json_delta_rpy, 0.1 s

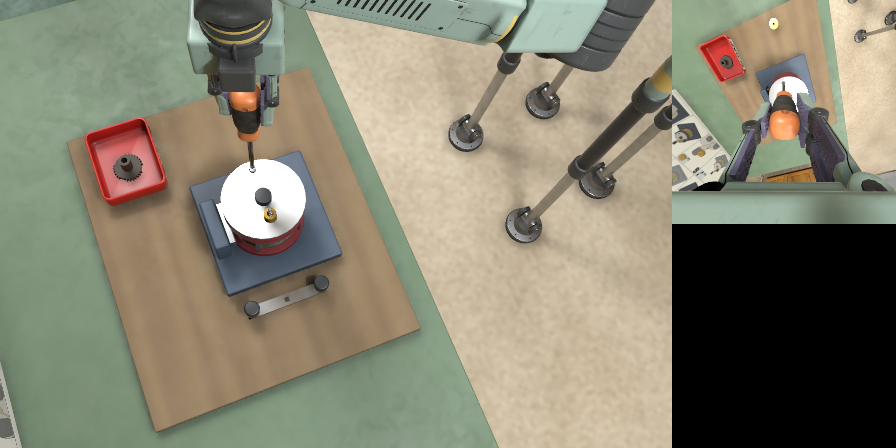R 813 32 1079, 0 0 -100, -89 45 0, 31. Base. Camera 941 377 1752, -21 -25 -95, -88 48 7

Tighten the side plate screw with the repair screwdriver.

{"arm": {"position": {"x": 0.9, "y": -0.2, "z": -0.4}, "rotation": {"roll": 0.0, "pitch": 0.1, "yaw": 10.5}, "grip": 0.00}}
